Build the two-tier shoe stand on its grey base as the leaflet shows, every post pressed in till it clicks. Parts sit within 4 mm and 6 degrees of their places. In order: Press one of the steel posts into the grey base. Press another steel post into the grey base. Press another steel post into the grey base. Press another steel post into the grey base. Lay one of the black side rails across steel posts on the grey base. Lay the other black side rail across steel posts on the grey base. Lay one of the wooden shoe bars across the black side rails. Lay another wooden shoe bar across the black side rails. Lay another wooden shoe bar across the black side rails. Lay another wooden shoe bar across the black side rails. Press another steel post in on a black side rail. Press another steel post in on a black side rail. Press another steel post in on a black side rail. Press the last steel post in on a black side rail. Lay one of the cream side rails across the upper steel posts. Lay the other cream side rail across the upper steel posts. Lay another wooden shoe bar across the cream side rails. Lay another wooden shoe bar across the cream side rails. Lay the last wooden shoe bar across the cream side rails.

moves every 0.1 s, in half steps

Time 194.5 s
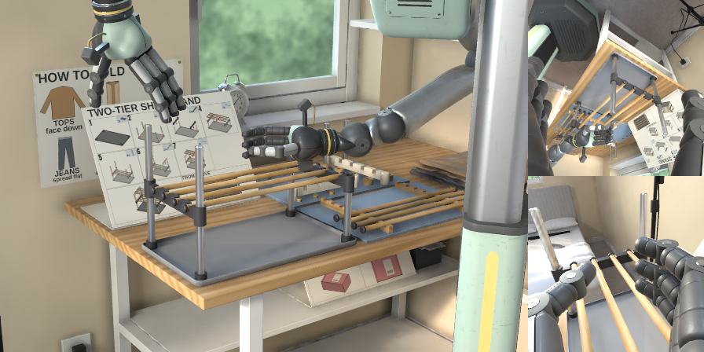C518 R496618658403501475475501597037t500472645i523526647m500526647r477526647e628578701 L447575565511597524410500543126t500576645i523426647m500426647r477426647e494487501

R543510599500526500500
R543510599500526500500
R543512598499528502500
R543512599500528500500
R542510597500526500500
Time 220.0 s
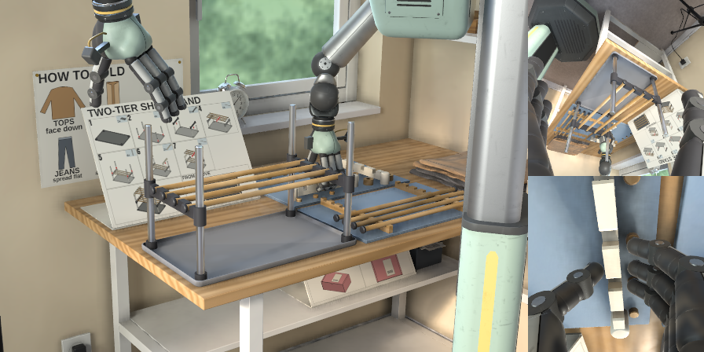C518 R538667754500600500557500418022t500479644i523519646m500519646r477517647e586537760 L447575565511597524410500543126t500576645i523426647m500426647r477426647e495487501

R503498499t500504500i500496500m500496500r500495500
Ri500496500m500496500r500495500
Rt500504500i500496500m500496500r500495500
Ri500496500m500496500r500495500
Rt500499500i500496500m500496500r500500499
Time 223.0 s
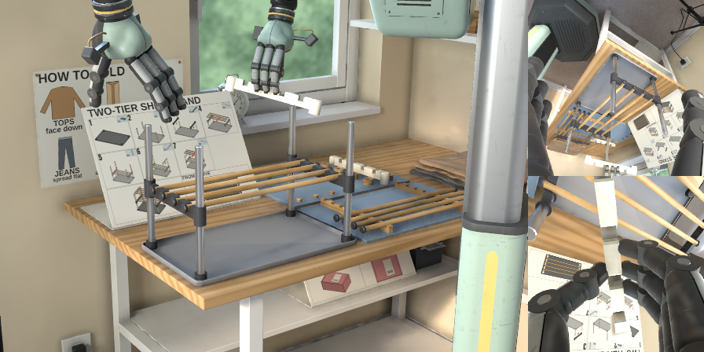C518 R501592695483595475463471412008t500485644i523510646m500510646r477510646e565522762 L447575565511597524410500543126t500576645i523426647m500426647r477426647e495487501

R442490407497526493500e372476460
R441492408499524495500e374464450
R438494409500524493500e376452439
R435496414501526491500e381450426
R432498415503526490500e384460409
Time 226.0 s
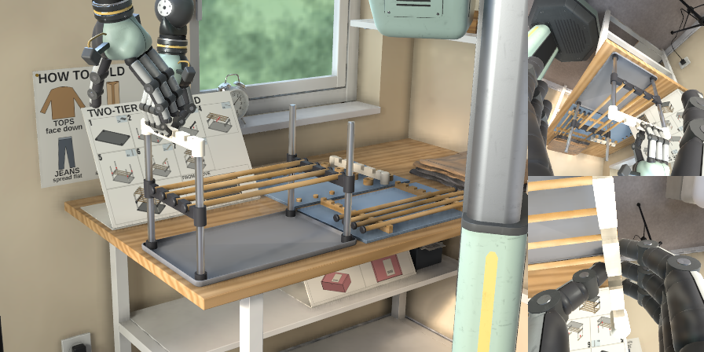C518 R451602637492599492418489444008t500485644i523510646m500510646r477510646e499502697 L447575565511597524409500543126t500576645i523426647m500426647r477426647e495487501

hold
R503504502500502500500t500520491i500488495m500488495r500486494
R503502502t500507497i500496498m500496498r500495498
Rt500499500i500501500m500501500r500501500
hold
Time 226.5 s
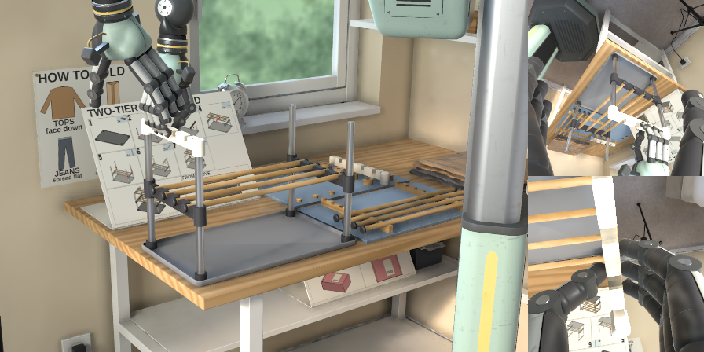C518 R451602637492599492417489445011t500483644i523511646m500511646r477512646e499502697 L447575564511597524410500543126t500576645i523426647m500426647r477426647e495487501

Rt500499500i500501500
R503498502i500501500m500501500r500501500
R505482503t500498500i500503500m500503500r500503500
R506464506t500493500i500509500m500510500r500510500
R503458514t500489501i500511500m500512500r500511500
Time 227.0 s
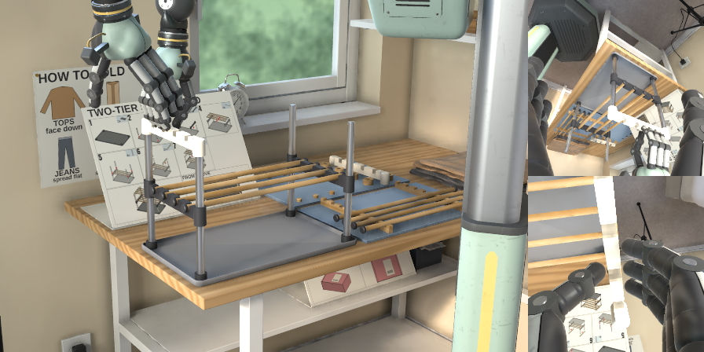C518 R452598638492599492417489445020t500479644i523516646m500517646r477517646e499501698 L447575564511597524410500543126t500576645i523426647m500426647r477426647e495487501

R502460527501500503500t500491501i500510500
R505464554503502507500t500496500m500505500e514466539
R510466581507504509500t500499500
R523474598508506507500t500501500
R534484602506506506500
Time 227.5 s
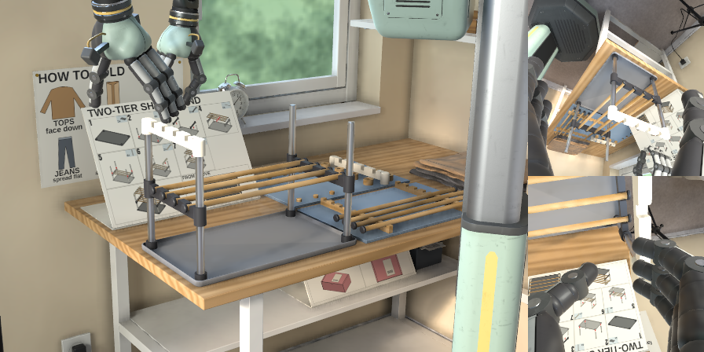C518 R454590657486599497416487447033t500473644i523524646m500524646r477524647e504493712 L447575565511597524410500543126t500576645i523426647m500426647r477426647e495488501

R544494601505506503500
R551500598505506503500e543492575
R556508592503506502500e549492574
R560512590504506500500
R561516588504506500500
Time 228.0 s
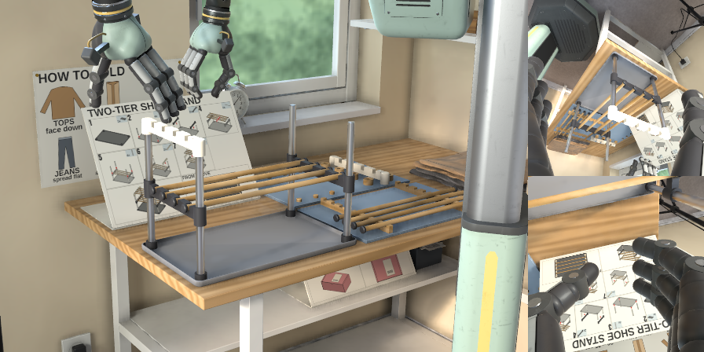C518 R469591682484599502414487452032t500474645i523524646m500524646r477524647e518491734 L447575564511597524410500543126t500576645i523426647m500426647r477426647e495487501

R562520587503506499500
R567522587504506498500
R567520587e569510560
R567518587503504499500e575506557
R568516585501504498500
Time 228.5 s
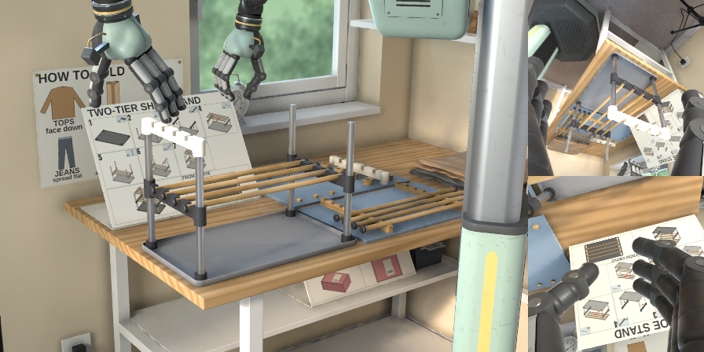C518 R486597705485599505411489455032t500474645i523524646m500524646r477524647e537494751 L447575565511597524410500543126t500576645i523426647m500426647r477426647e495488501

R571516584501502498500
R570516586501502498500
R568514585
R571514584501500498500e604514532
R572512583502498497500e604514525
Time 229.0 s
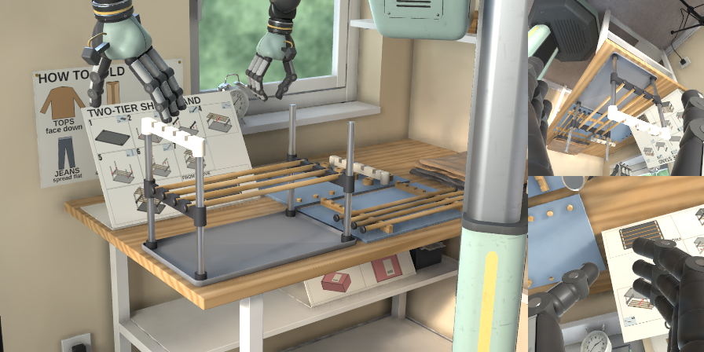C518 R505602728486599505411490456032t500474645i523524646m500524646r477524647e565499763 L447575565511597524410500543126t500576645i523426647m500426647r477426647e495488501

R568510581e604528518
R570510582499498497500e610534510
R573510584499496497500
R573506584499494497500
R572504583499494497500
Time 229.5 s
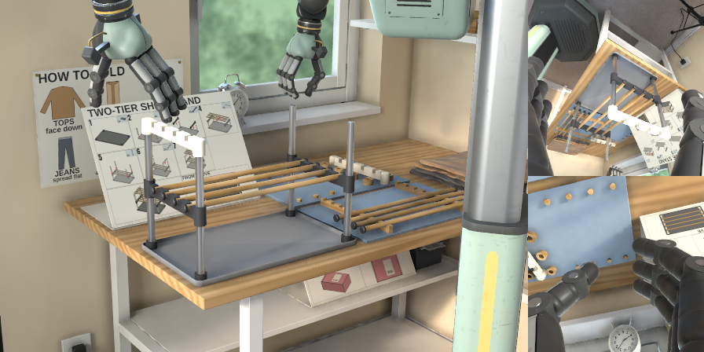C518 R524604750488599504412492452032t500474645i523524646m500524646r477524647e596507765 L447575565511597524410500543126t500576645i523426647m500426647r477426647e495488501

R571504580498494496500
R574504579498494496500
R572502578497492498500
R574506579498492496500
R575510580498492496500
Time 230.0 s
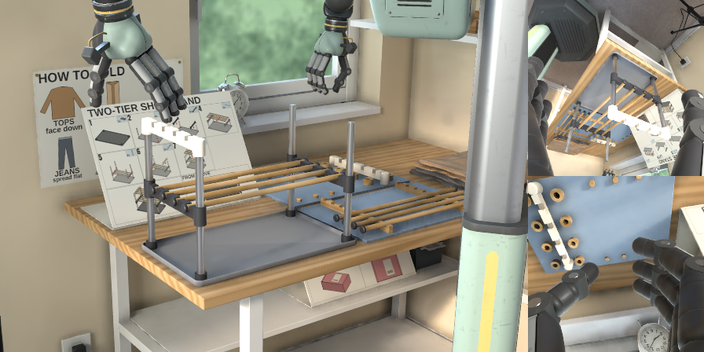C518 R544606772491600500416493447032t500474645i523524646m500524646r477524647e617511759 L447575565511597524410500543126t500576645i523426647m500426647r477426647e495487501

R572514578498492496500
R571524576498492496500
R567536571500492496500
R560558559500492496500
R548576545500494496500
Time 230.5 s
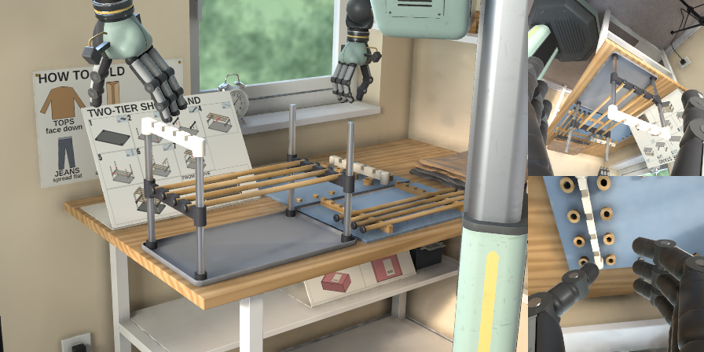C518 R562617790495600497420494441032t500474645i523524646m500524646r477524647e621511757 L447575565511597524410500543126t500576645i523426647m500426647r477426647e494487501

R532590529502498497500
R521600515505498496500
R516604508
R516602505504500498500
R516598505504500498500e422528516 Le497500501
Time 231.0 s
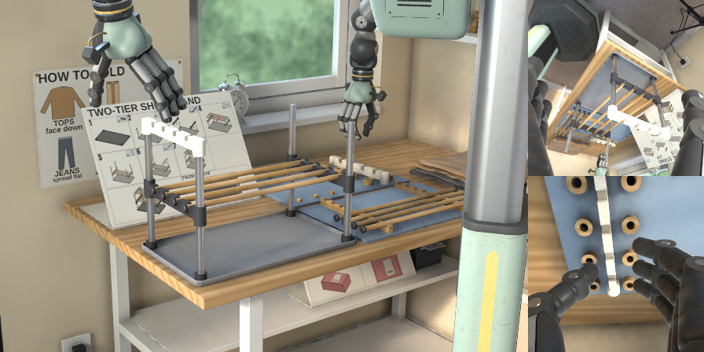C518 R567644795499600499420499439032t500474645i523524646m500524646r477524647e605512763 L447575565511597524410500543126t500576645i523426647m500426647r477426647e494487501

R514590504e432542508
R516578500503500499500e450548502
R508552498e471538499
R503520499
R501504498
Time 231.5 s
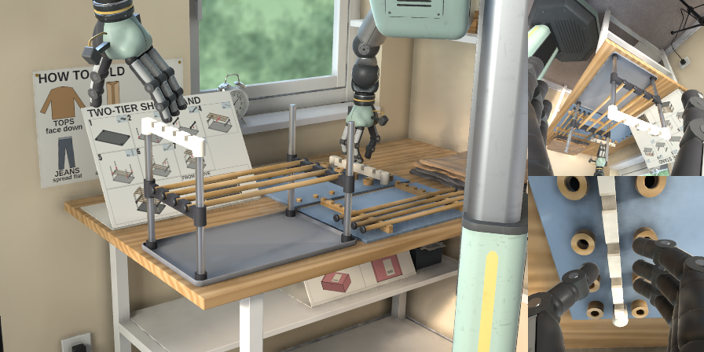C518 R570658796499600501421500439032t500474645i523524646m500524646r477524647e594521764 L447575565511597523410500543126t500576645i523426647m500426647r477426647e495487501

hold
hold
hold
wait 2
R499498497
hold
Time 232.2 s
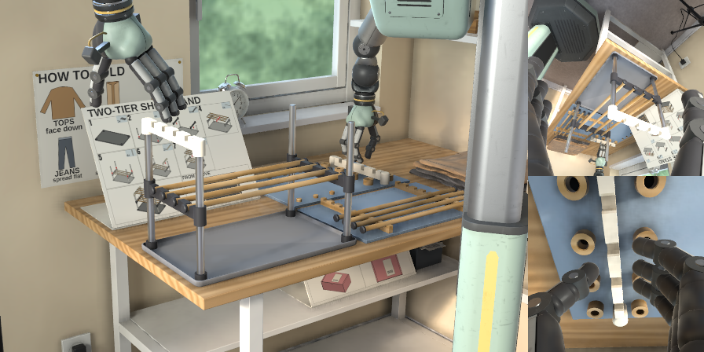C518 R569658796499600501420500439032t500474645i523524646m500524646r477524647e594520764 L447575565511597524410500543126t500576645i523426647m500426647r477426647e495487501

hold
hold
R503514499t500503500i500498500m500497500r500497500
R503532499499498497500t500504500i500496500m500496500r500495500
R503534499m500496500
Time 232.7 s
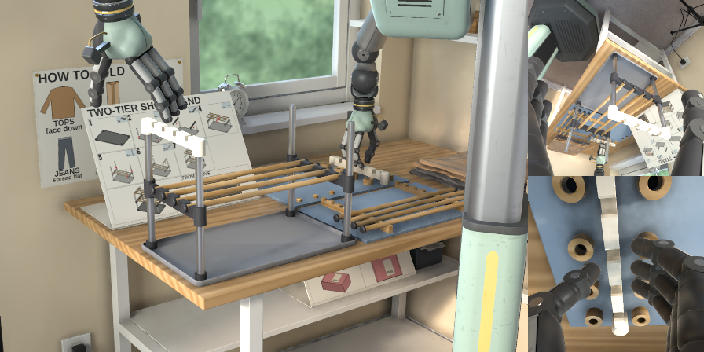C518 R569663796500600500421501439027t500476645i523522646m500521646r477521647e591523764 L447575565511597524410500543126t500576645i523426647m500426647r477426647e495487501

R500526500500500500500t500504500i500496500m500496500r500495500
R503514499t500504500i500496500m500496500r500495500
R501504498t500504500i500496500m500496500r500495500
Rt500504500i500496500m500496500r500495500
Rt500504500i500496500m500496500r500495500
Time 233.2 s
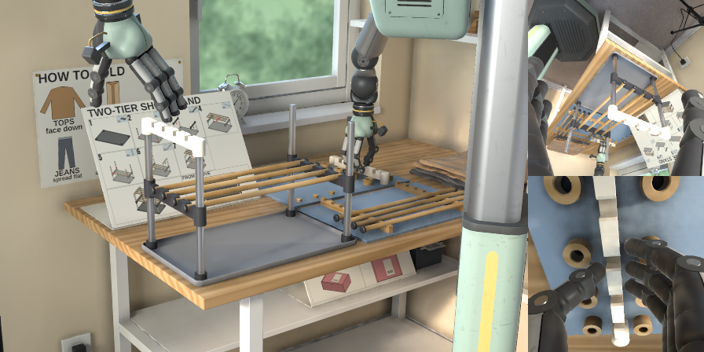C518 R570666796500600501421501439017t500481644i523516646m500516646r477514647e588527763 L447575565511597524410500543126t500576645i523426647m500426647r477426647e495487501

Rt500504500i500496500m500496500r500495500
Rt500504500i500496500m500496500r500495500
Rt500499500i500496500m500496500r500499500
Ri500496500m500496500
R501496498i500496500m500501500
R503480499i500496500m500501500
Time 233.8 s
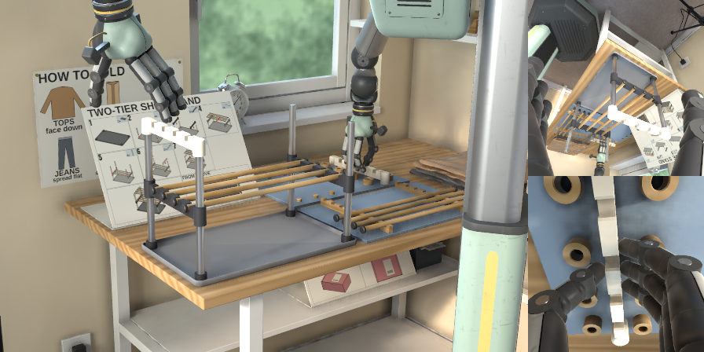C518 R569665796500600501421501439013t500481645i523511647m500512647r477512647e588527763 L447575565511597524410500543126t500576645i523426647m500426647r477426647e495487501

R502464497500502500500t500507498i500498499m500497499r500496499
R503452495500508500500t500519492i500493496m500490496r500490496
R502446492500516500500t500528485i500488493m500484493r500484493
R503448479500524500500t500527485i500487494m500484493r500485493
R506450464500528500500t500493505i500503503m500502502r500503503
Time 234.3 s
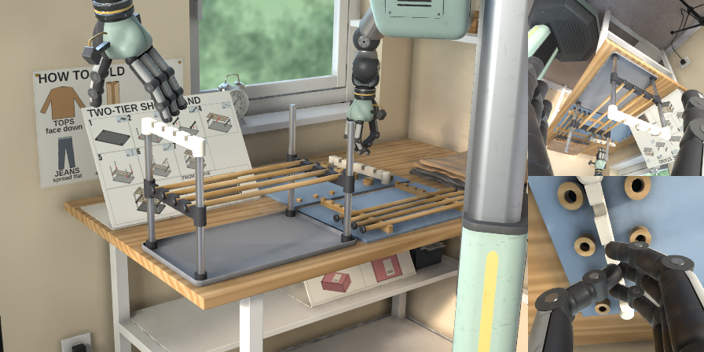C518 R570652793500600501413501450000t500498638i523499641m500508645r477497641e598517764 L447575565511597524410500543126t500576645i523426647m500426647r477426647e495487501

R505452461500530500500t500493507i500506506m500499502r500506506
R505454468500528500500t500494506i500505506m500497501r500507506
R504462481498522499500t500499503m500495500r500502502
R502470492498516499500t500503501i500499500
R501484498t500511495i500494497m500494497r500494497
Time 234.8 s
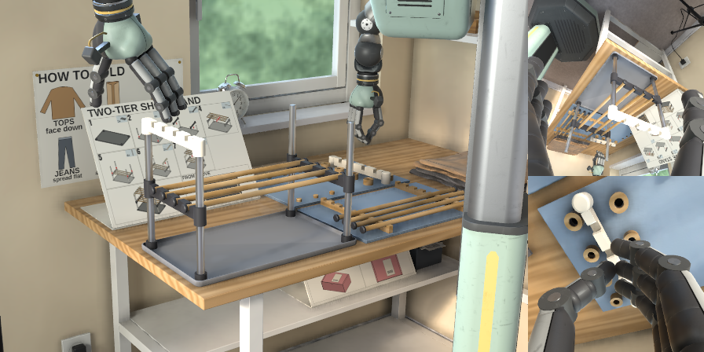C518 R571643788501600501405501469000t500491645i523504647m500506647r477504647e607510762 L447575565511597524410500543126t500576645i523426647m500426647r477426647e495487501

Rt500522487i500488494m500487494r500488494
Rt500517491i500491496m500489495r500491496
Rt500508496i500498499m500492497r500498499
R502498497t500499500i500505503m500495498r500506503
Rt500497500i500507503m500496498r500507503
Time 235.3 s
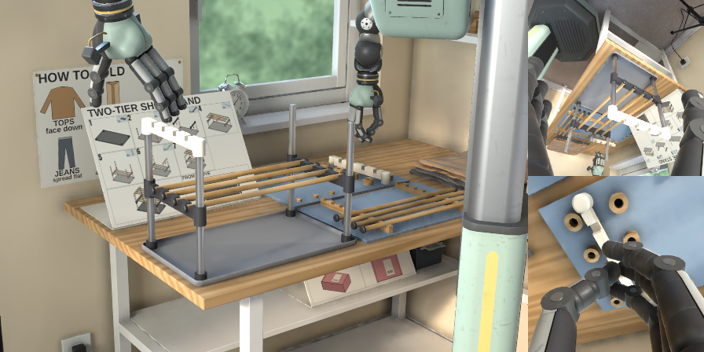C518 R571643788501600500405501469000t500495644i523498644m500508647r477499644e608510762 L447575565511597524410500543126t500576645i523426647m500426647r477426647e495487501

Rt500498500m500496499 B498503503
B492511512
Rm500497499 B484523525
R504492490502500501500 B475533537
B469541545
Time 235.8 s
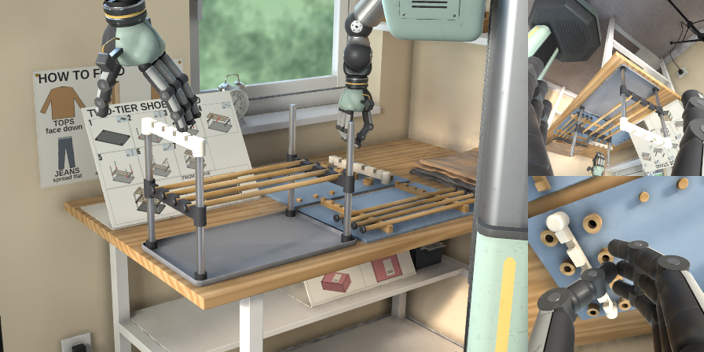C518 R561643774501600500408500461000t500492644i523502646m500507647r477502646e602510754 L456575542509597524406500535126t500576645i523426647m500426647r477426647e507488485

B464547551
R502496497 B463549554
Rm500497499 B465545551
B469540546
B476532537
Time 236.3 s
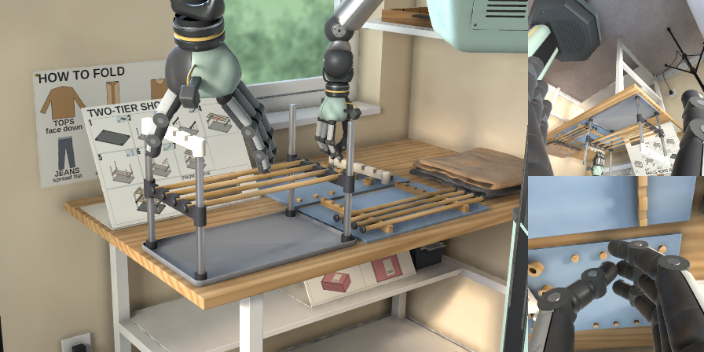C518 R545642738500600501417501445000t500492644i523502646m500507647r477502646e588510726 L485575490504596526401500517126t500576645i523426647m500426647r477426647e544487445

B484522525
B492510512
hold
Rt500502499
hold
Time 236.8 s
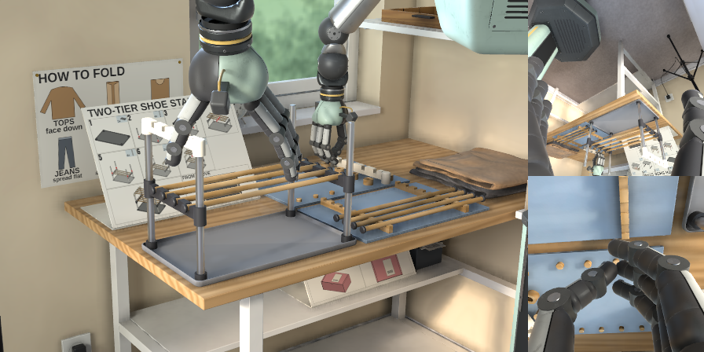C518 R542643733501600500418501442000t500493644i523502646m500507647r477502646e585510720 L490575484504597526401500514126t500576645i523426647m500426647r477426647e555487437

Rt500503500m500496499
hold
hold
Rt500502499
hold
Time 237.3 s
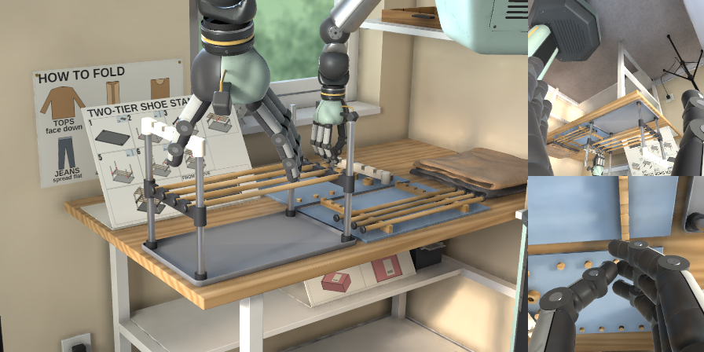C518 R542642732500600501418501442000t500493645i523502646m500507648r477502646e585510720 L491575483503597526401500514126t500576645i523426647m500426647r477426647e555487436

hold
R498482494501504501500
R497458481504506502500
R496430469507508502500
R497412457507508502500
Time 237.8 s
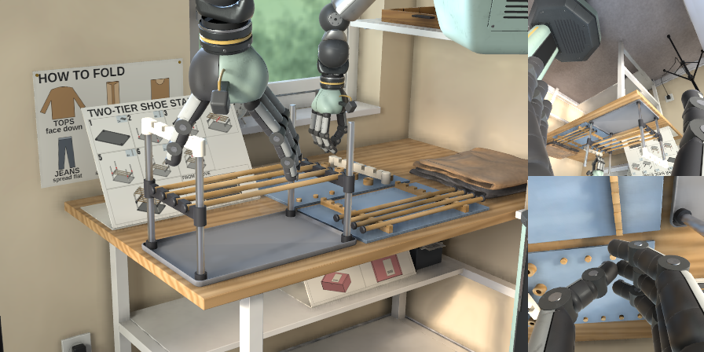C518 R541632728499600504416501446000t500493644i523502646m500507648r477502646e591506720 L490575484503597526401500514126t500576645i523426647m500426647r477426647e555487436

R501406451504506502500
R503406446
R505408445497498500500
R501410443496496501500e542488493
R498412438496494501500
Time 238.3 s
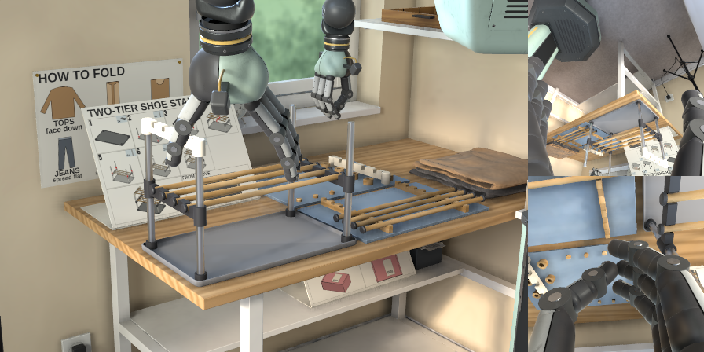C518 R541607713497600504416500446000t500493644i523502646m500507648r477502646e605500718 L490575483504597526401500514126t500576645i523426647m500426647r477426647e555487436

R494416433496494501500
R490420429496492501500
R483428424494492500500e484484503
R478458424495496497500e454482509
R475488426496500496500e431498510
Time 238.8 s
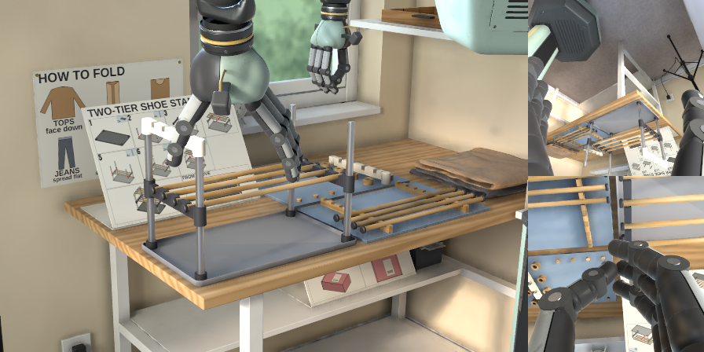C518 R536591694497600500419498442000t500493644i523502646m500507648r477502646e604496718 L490575483503597526401500514126t500576645i523426647m500426647r477426647e555487436

R478510442499502496500
R484520464500502494500
R494514484
hold
hold
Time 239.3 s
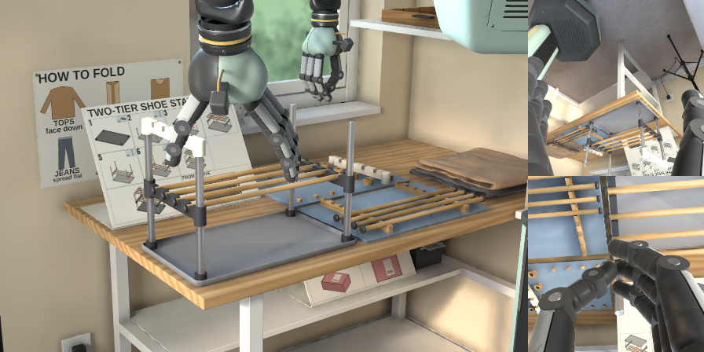C518 R533594688500600500418500443000t500493644i523502646m500507648r477502646e593499719 L490575483503597526401500514126t500576645i523426647m500426647r477426647e555487436

R504498499
hold
hold
R499500499m500497498
hold
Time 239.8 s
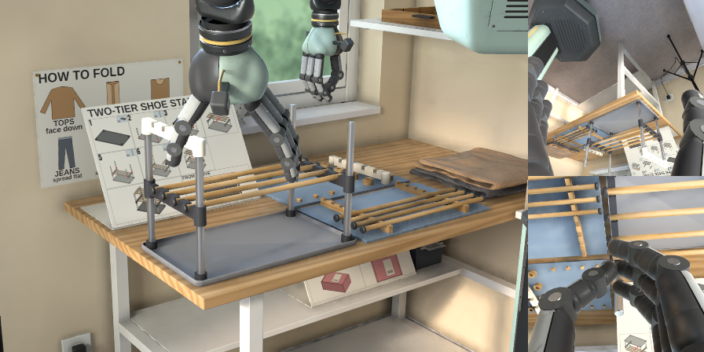C518 R532594687500600500418500443000t500493644i523502646m500507647r477502646e593499719 L490575483503597526401500514126t500576645i523426647m500426647r477426647e555487436

hold
hold
B502497498
B507487492
B514473483
Rm500496499 B520461474
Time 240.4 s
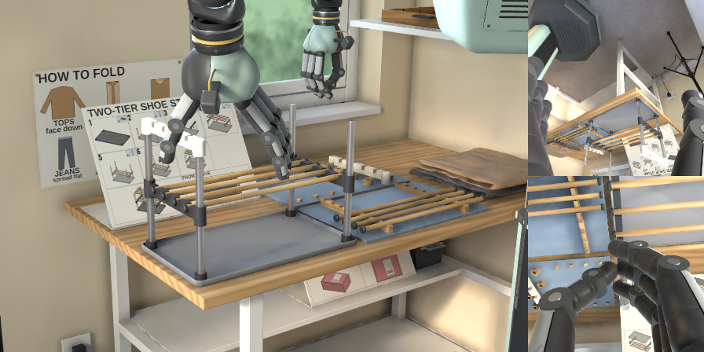C518 R533592692500600501417501445000t500493644i523502646m500507647r477502646e594500725 L486575489504596527401499516126t500576645i523426647m500426647r477426647e548487443

B524452469
B525449467
B525450468
B521458473
B516468479
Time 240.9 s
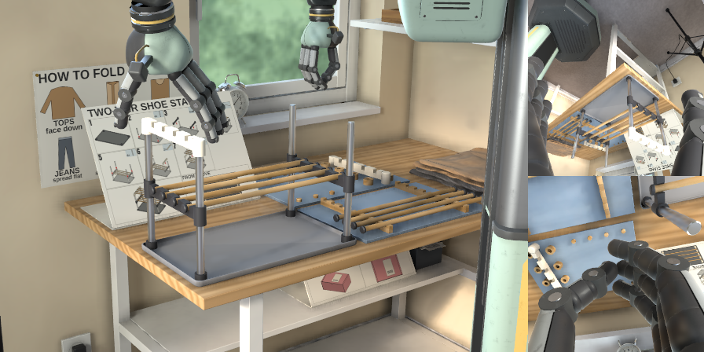C518 R534595730500600499411500455000t500493644i523502646m500507647r477502646e599499751 L464575533507597524404500527126t500576645i523426647m500426647r477426647e522487476

B509482487
hold
hold
hold
hold
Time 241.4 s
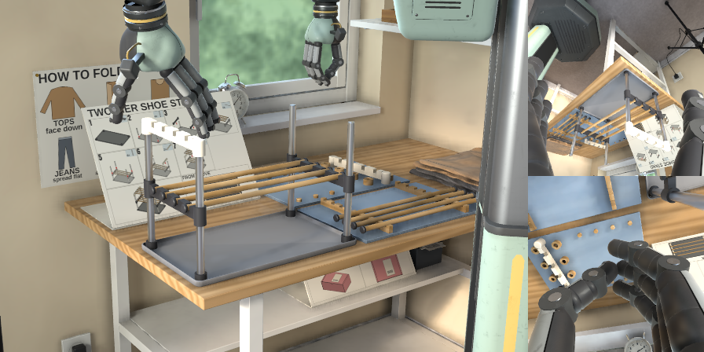C518 R536593733500600500410500457000t500493644i523502646m500507647r477502646e601499756 L461575538507596525404500529126t500576645i523426647m500426647r477426647e518488482

hold
hold
hold
hold
hold
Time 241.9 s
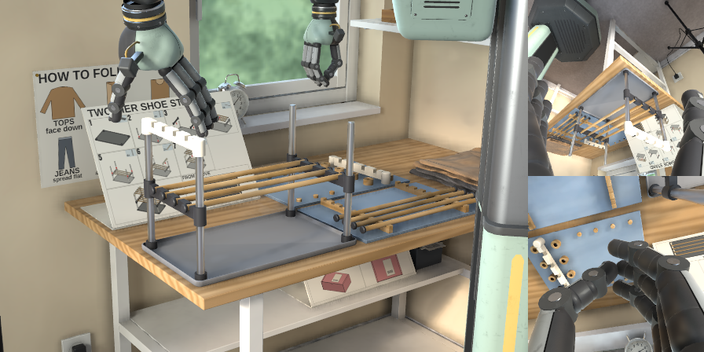C518 R536594734500600500410500457000t500493644i523502646m500507647r477502646e601499756 L461575540508597525404500530126t500576645i523426647m500426647r477426647e517487483

hold
R508510512t500500499i500502501m500498499r500502501
R516526528500498500500t500493500i500509501m500505499r500509501
R528542548500494500500t500485501i500518501m500512499r500518501
R536556563500494500500t500482501i500517500m500515499r500517500
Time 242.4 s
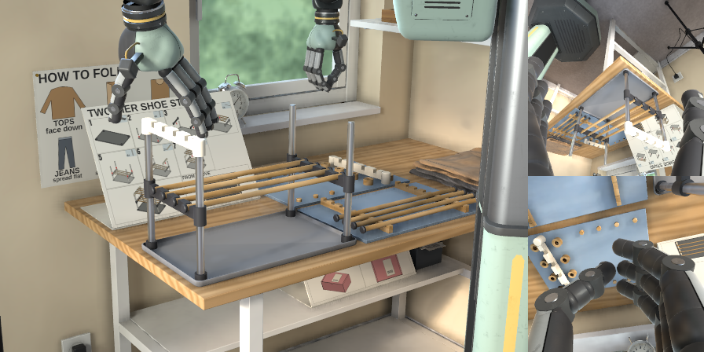C518 R539599739501600500411501455005t500488644i523509646m500511647r477509646e603498755 L461575539508597525404500529126t500576645i523426647m500426647r477426647e517487483

R540562568500494500500t500486501i500515500m500514500r500515500
R540562571502492501500
R539562570500492503500
R539564570502492501500
R539564570502494501500
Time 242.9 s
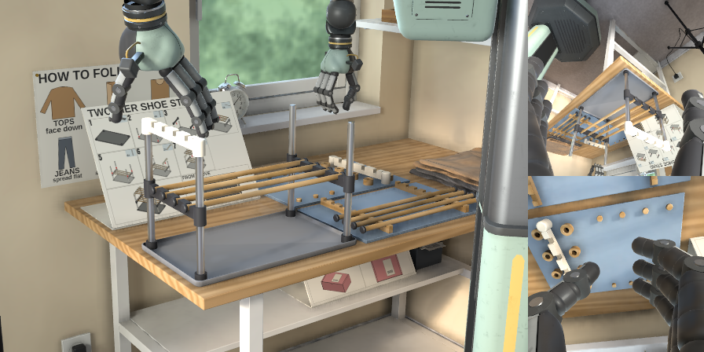C518 R549616759501600500414501449032t500475645i523524647m500524647r477524646e605496754 L461575539507597525404500529126t500576645i523426647m500426647r477426647e517487483

R540564568502494501500
R540562568500492500500
R540562571502492501500
R539562570502494501500
R538562567502494501500
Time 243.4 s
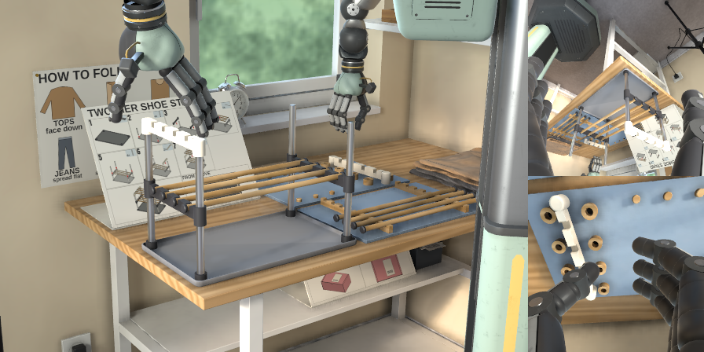C518 R560634778500600500418501443032t500474645i523524647m500525647r477524646e599502756 L461575539508597525404500529126t500576645i523426647m500426647r477426647e517487483

R538566567502492501500
R537566566502492501500
R533566558500494500500
R529564547500494500500
R519552531
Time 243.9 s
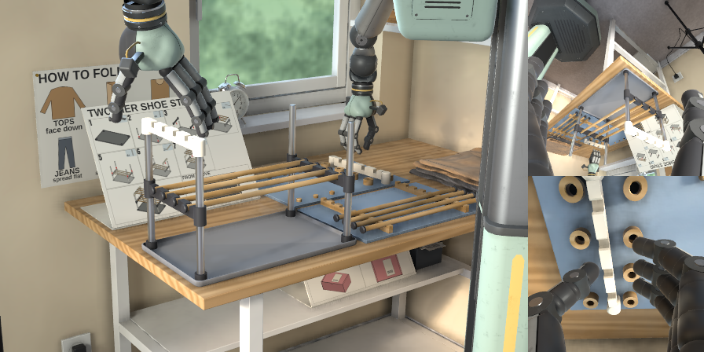C518 R569652795500600500422500438033t500474645i523524647m500525647r477524646e588516757 L461575539508597525404500529126t500576645i523426647m500426647r477426647e517487483

R510536513503496500500
R503518503
R501504498502500501500
hold
hold
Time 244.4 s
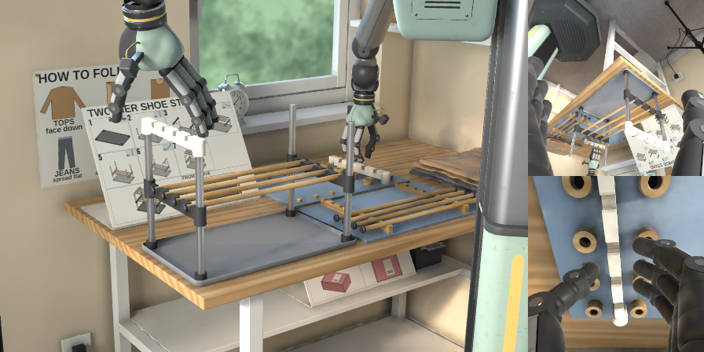C518 R570658797500600501423500437033t500474645i523524647m500525647r477524646e586521757 L461575539508597525404500529126t500576645i523426647m500426647r477426647e517487483

hold
hold
R503498500
hold
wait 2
R500518500t500504500i500497500m500497500r500497500
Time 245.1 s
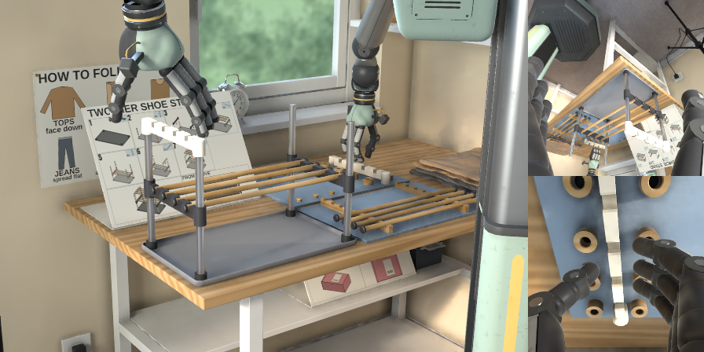C518 R570658797500600501423500437033t500474645i523524647m500525647r477524646e586521757 L461575539508597525404500529126t500576645i523426647m500426647r477426647e517487483

R499540502t500506500i500495500m500495500r500495500
R497544500
R500534500t500506500i500495500m500495500r500495500e476534491
R501518498t500506500i500495500m500495500r500495500
Rt500506500i500495500m500495500r500495500
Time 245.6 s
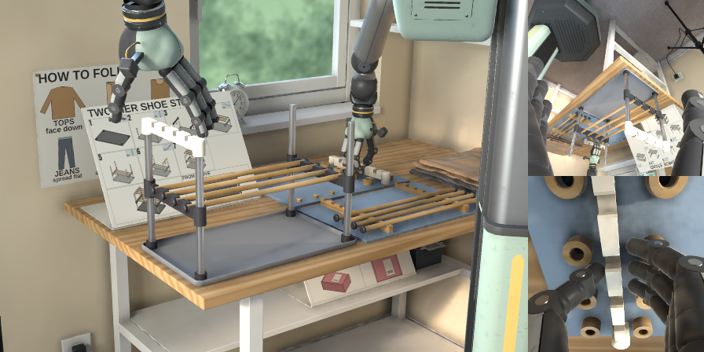C518 R569667797500600500423500437020t500481645i523518647m500518647r477518646e580530755 L461575539508597525404500529126t500576645i523426647m500426647r477426647e517487483

R504498498t500506500i500495500m500495500r500495500
Rt500506500i500495500m500495500r500495500
R501498498t500503500i500495500m500495500r500495500
Rt500502499i500499500m500499500r500499500
Rt500513494i500494498m500494498r500494498
Rt500525487i500488495m500489495r500488495
